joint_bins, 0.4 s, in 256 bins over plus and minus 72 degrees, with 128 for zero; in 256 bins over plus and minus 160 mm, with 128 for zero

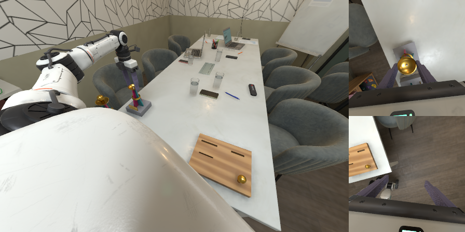R joints 113 58 -94 92 -77 105 -145, 465 -345 342, 0 0 -100, 0 -100 0, 128. L joints 53 83 -46 57 83 -94 -14, 353 706 191, 0 0 -100, 24 -97 0, 63. Torso joints 378. Base. Head 48 47. Camera 123 60 597, 46 51 -73, 75 -67 0

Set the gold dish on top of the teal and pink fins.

128 128 128 128 128 128 128 255 127 128 128 128 128 129 128 106 128 128 128 128 128 128
